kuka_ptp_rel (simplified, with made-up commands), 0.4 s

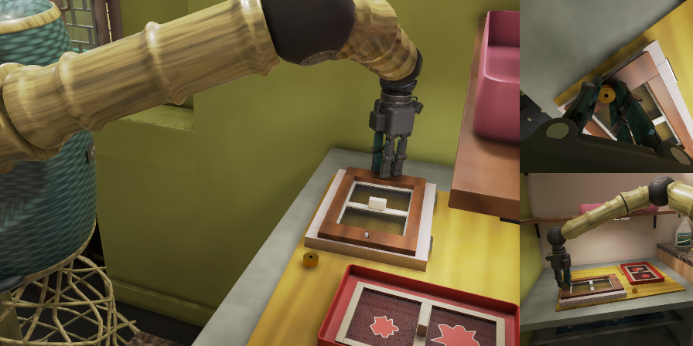R joints 112 10 58 81 118 69 46, 814 94 69, 0 0 -100, 24 -97 0, 24. Torso joints 534. Camera 456 -902 564, 7 89 -45, 100 -7 0

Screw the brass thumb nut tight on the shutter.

PTP_REL {A1 3.54, A2 -2.57, A3 -5.97, A4 -0.16, A5 6.39, A6 -3.99, A7 44.02}
GRIP(12.6)
